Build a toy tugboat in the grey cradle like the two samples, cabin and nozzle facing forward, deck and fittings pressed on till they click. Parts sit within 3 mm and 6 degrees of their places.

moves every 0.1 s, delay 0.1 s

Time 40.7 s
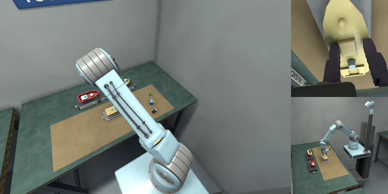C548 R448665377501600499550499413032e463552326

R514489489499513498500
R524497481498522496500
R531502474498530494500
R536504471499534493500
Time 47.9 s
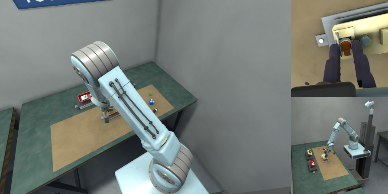C548 R434664365484595528586499551017e465545320

hold
R500501500500500500510
R500501500500500500505
hold
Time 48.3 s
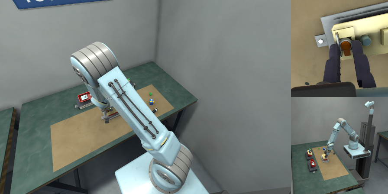C548 R434665365485595528586499551022e465545319

hold
hold
R500499500
R499497499
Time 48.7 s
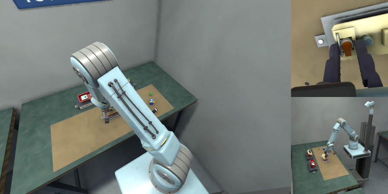C548 R434665365485595528586499551022e465545319

R499490499
R502483501499498499500
R512485508499492498500
R523493516499486496500
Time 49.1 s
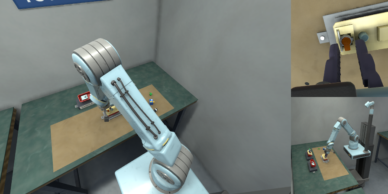C548 R437659367485595526582497558022e471542320

R533500521499480495500
R539502525499475495500e540499536
R542503527498473495500e542501535
R540503526498473495500
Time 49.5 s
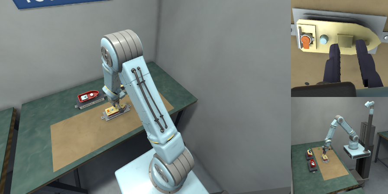C548 R454660377484597518555494583022e487541334

R541503526499473495500
R543503527499473496500
R543504527499472497500
R545504529499471497500e552513525
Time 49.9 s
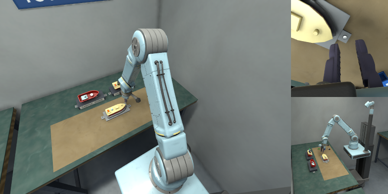C548 R469661388484598511521493598022e508545347

R546504529498470497500e551516522
R545503529498470498500e551519520
R546503529499470500500
R546504529499470500500
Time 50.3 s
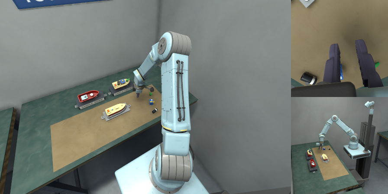C548 R489663400484599501475495597022e531553356

R544504528499471500500
R544503528498470501500
R544503527498471502500
R542504526499473503500
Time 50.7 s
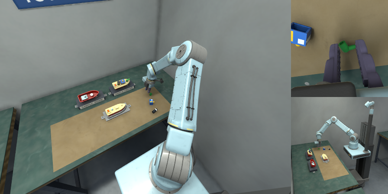C548 R511664414484598491433496574022e548564361

R535504522499477503500
R525502515499483502500e517520505
R513501509500490501500
hold
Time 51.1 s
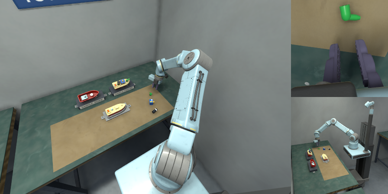C548 R520665420484598486419494558022e556572363

hold
hold
R500500499500500500507
R496503496497500504500
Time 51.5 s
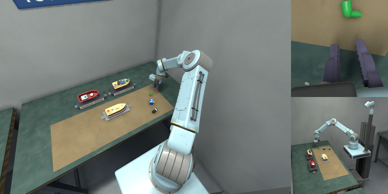C548 R520665420484598486418494558024e556573363

R492506493493500508500
R488509489489499513500
R484511485486499516500
R484514485486500516500
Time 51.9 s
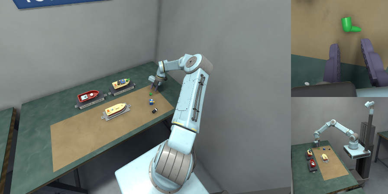C548 R515668415467590472419489558029e560581366

R486515488488500514500
R491515493493500509500
R495513499497500503500
R497508500
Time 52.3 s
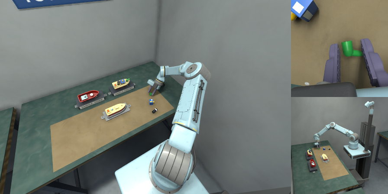C548 R510674412456581462421485560029e563592368

hold
hold
hold
R500500501500500500471
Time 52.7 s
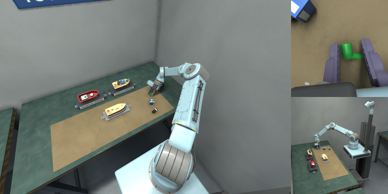C548 R510675412456581461421485560029e562592369

hold
R500500500
hold
hold
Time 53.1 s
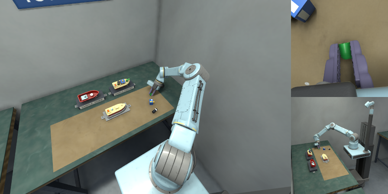C548 R510675412456581461421485560014e562592369

hold
R500498500
R500490500
R498481499500501498500
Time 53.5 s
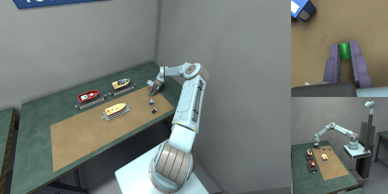C548 R510672412456581462421486560014e562591368

R490474494496506490500
R480472488492511481500
R471479482489516473500
R466489478489520468500
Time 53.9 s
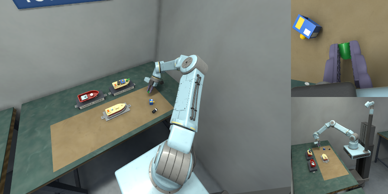C548 R501662406475587458435517574014e550576367

R463495477491522465500
R463497477493522464500
R465498478495521464500
R463498478498522463500e433497496
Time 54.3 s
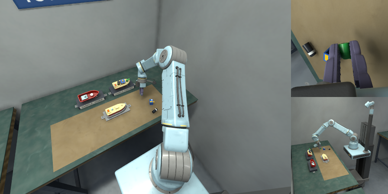C548 R487661397504588453475547585014e521568367

R463499478501521463500
R464499477502521462500
R463500477505520462500
R464500478507518462500
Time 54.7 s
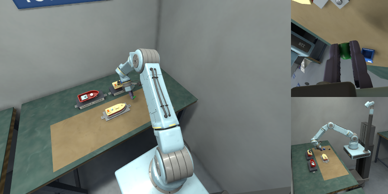C548 R470661386540577450535538586014e493571363

R464500478509517463500
R466501479509515466500
R474501483508511474500
R482502489506507482500
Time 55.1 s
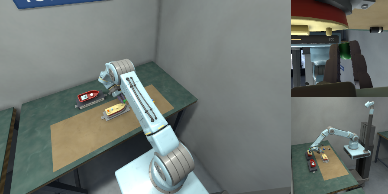C548 R457661379561561449561504579014e470580356

R491501495503503491500
R497501498500501497500
hold
hold
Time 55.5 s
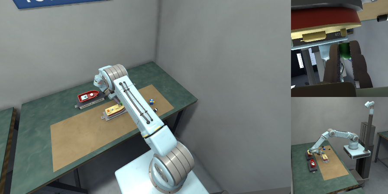C548 R456661378563558449563500578014e466583354

R501502501499501500500
R501504501498503500500
R501505501
R501504501499501499500
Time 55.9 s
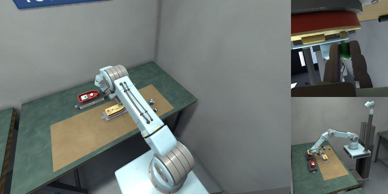C548 R456662378562557446565501576014e466585355

R500504500
R500505500
R500504500
R501505500
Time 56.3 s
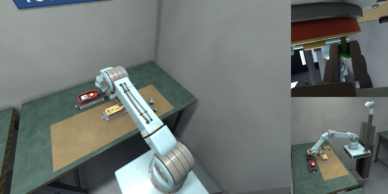C548 R456664378562556446565501576014e466587356

hold
R501503500
hold
hold
R501506499
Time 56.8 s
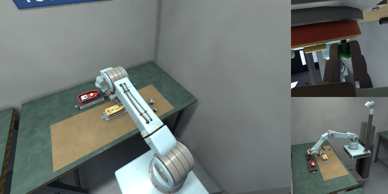C548 R456664378562556445565501576014e465587356

R502510499
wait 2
R501504499
R501502500
R501501500
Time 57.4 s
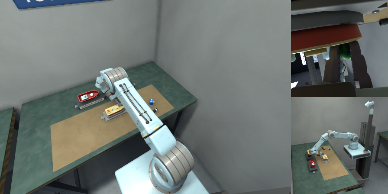C548 R456665378563556446565500576014e465588356

hold
hold
R501501500500500501511
hold
hold
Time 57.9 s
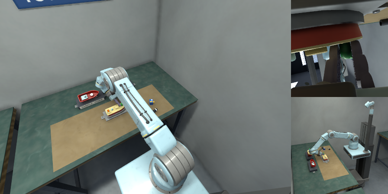C548 R456665378562556445565501576024e466588356

hold
hold
R499501500
R497499502
R493495505
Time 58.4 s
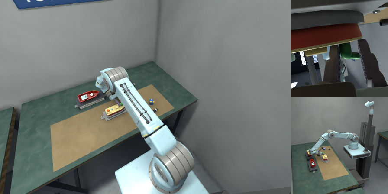C548 R455665378562556446565501576025e465588356

R493491506
R495488504
R498487498
R499487492
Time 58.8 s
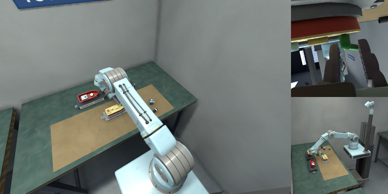C548 R453661380562557446565501576025e465587355

R498490486
R498496483
R499501485
R499503493
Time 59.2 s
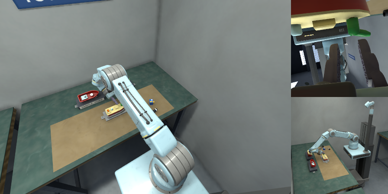C548 R453658373562556446565501576025e465581352

R500505498
R501508500
R501508499
hold
